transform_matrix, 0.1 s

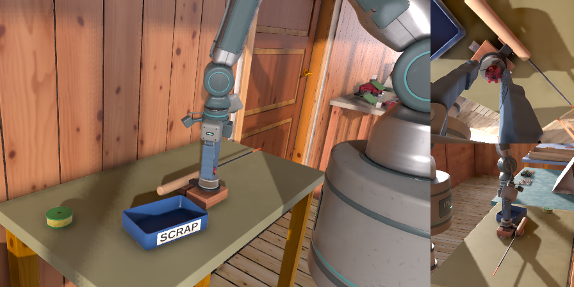R 482 -10 94, 5 -13 -99, 39 -91 14, 45. Camera 1 755 466, 50 -80 -32, -82 -56 11
matrix: 0.919 0.391 0.053 0.482 0.395 -0.909 -0.131 -0.010 -0.003 0.141 -0.990 0.094; gripper: 0.045

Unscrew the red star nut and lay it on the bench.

matrix: 0.929 0.367 0.048 0.483 0.371 -0.919 -0.132 -0.013 -0.004 0.141 -0.990 0.094
